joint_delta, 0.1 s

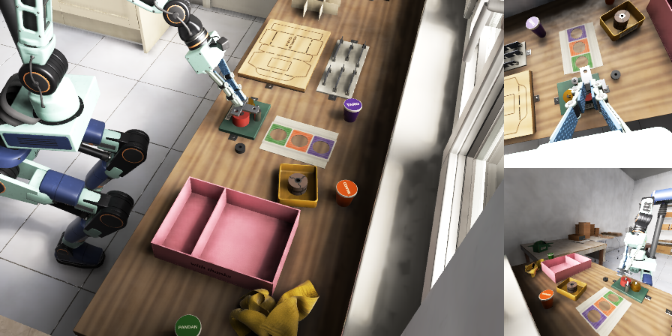R joints 2 7 1 111 -16 31 26, 584 -55 836, 54 -16 -83, -28 -96 0, 13. Torso joints 71. Base. Camera 672 -1063 1732, -3 65 -76, 100 6 2

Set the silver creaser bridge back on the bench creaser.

R461514507490458508575494 B500500500
